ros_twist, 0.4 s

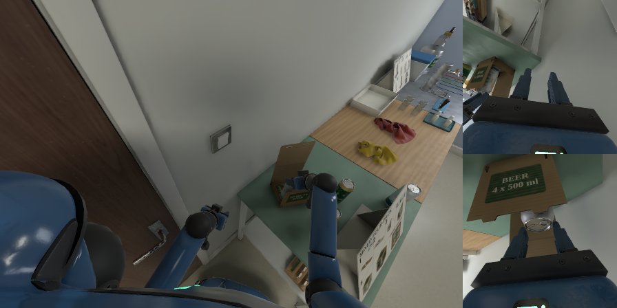R 618 -125 199, 51 28 -81, -48 88 0, 51. L 381 148 186, 56 -9 -82, 15 99 0, 36. Base. Camera 105 22 918, 62 19 -76, 29 -96 0

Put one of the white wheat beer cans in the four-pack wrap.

right_twist: {linear: {x: -0.001, y: 0.000, z: -0.031}, angular: {x: 0.00, y: 0.00, z: 0.00}}
right_gripper: {position: 0.042}
left_twist: {linear: {x: 0.000, y: 0.000, z: 0.000}, angular: {x: 0.00, y: 0.00, z: 0.00}}
left_gripper: {position: 0.036}
cmd_vel: {linear: {x: 0.000, y: 0.000}, angular: {z: 0.000}}
